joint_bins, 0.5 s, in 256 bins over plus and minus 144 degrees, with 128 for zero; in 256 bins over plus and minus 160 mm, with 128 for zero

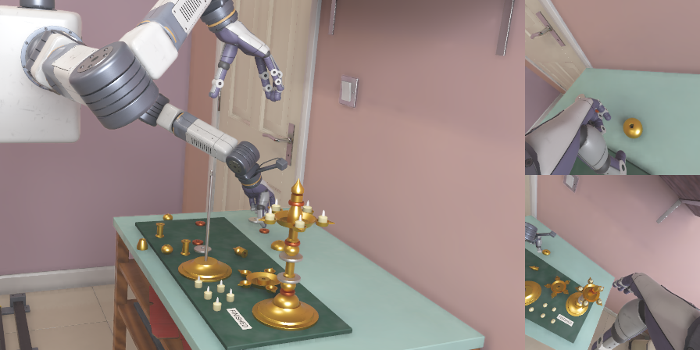R joints 62 87 -23 132 -91 93 -136, 392 -342 1294, 0 0 -100, 100 0 0, 96, tips 15 -12 123, 21 106 124, 4 106 125, -13 107 122, -28 104 102. L joints 63 13 -89 61 33 -69 115, 675 79 872, 10 -23 -97, -67 -73 10, 39, tips 15 -9 117, 15 -83 115, 6 -43 74, -10 -40 66, -21 -39 60. Torso joints 824. Base. Camera -83 -1474 1440, 41 88 -24, 91 -40 8

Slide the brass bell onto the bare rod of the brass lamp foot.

128 128 128 128 128 128 128 255 128 128 128 128 128 128 128 128 128 128 128 128 128 128 128 127 132 125 132 119 142 130 61 128 118 128 129 137 127 128 128 125 128 128 124 129 127 125 129 128 128 128
